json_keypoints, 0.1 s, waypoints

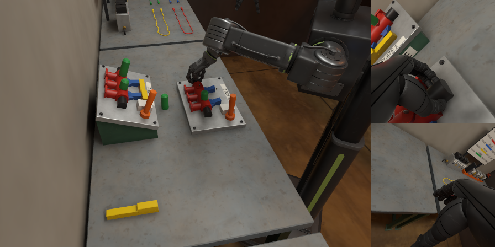R 410 -341 276, 0 0 -100, 100 0 0, 81, tips 13 -10 103, 18 89 104, 3 90 105, -11 90 102, -24 88 86. L 532 -23 49, 0 0 -100, -83 -56 0, 26, tips 13 -20 104, 20 -59 105, 6 -59 105, -8 -36 47, -18 -35 42. Base. Camera 155 949 749, 29 -67 -68, -91 -40 0
{"right": {"points": [410.3, -340.5, 396.0, 360.1, -340.7, 276.0, 460.7, -340.6, 276.0], "thumb": [12.6, -10.4, 103.3], "index": [17.7, 89.0, 104.3], "middle": [3.3, 89.6, 105.3], "ring": [-10.5, 89.9, 102.2], "little": [-23.7, 87.9, 85.8]}, "left": {"points": [531.7, -23.3, 168.6, 512.3, -36.5, 48.6, 550.7, -10.4, 48.6], "thumb": [12.9, -19.9, 104.1], "index": [20.1, -59.0, 105.0], "middle": [5.5, -58.9, 105.0], "ring": [-8.1, -35.9, 46.8], "little": [-18.4, -35.2, 42.3]}, "base": [0.0, 0.0, 0.000]}

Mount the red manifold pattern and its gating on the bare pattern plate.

{"right": {"points": [410.8, -341.0, 396.1, 360.3, -341.0, 276.2, 460.9, -341.0, 276.0], "thumb": [12.5, -10.3, 103.3]}, "left": {"points": [531.9, -23.3, 157.0, 518.2, -32.6, 37.1, 544.9, -14.4, 37.0], "thumb": [13.8, -37.5, 99.3], "index": [19.0, -50.1, 103.0], "middle": [5.2, -51.1, 101.9], "ring": [-8.3, -35.2, 47.5], "little": [-17.8, -34.3, 43.1]}}
